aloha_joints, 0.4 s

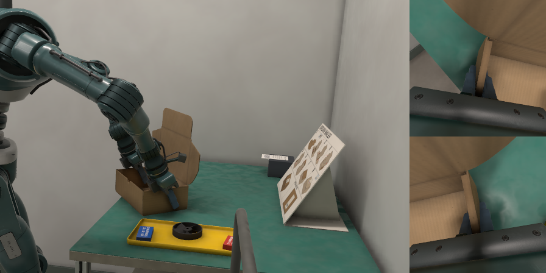R joints 61 47 -104 95 32 -45 74, 487 -231 786, 46 5 -89, 7 -100 -1, 9. L joints 76 3 -124 83 45 -62 110, 470 -2 801, 47 5 -88, 7 -100 -2, 9. Torso joints 473. Base. Camera -43 -1393 1251, 47 86 -19, 88 -46 6
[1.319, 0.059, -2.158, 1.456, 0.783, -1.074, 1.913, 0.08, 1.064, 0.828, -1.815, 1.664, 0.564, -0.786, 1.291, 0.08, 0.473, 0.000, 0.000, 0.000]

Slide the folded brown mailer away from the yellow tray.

[1.271, 0.051, -2.163, 1.394, 0.757, -1.034, 1.904, 0.06, 1.042, 0.816, -1.815, 1.642, 0.522, -0.780, 1.314, 0.04, 0.472, 0.000, 0.000, 0.000]
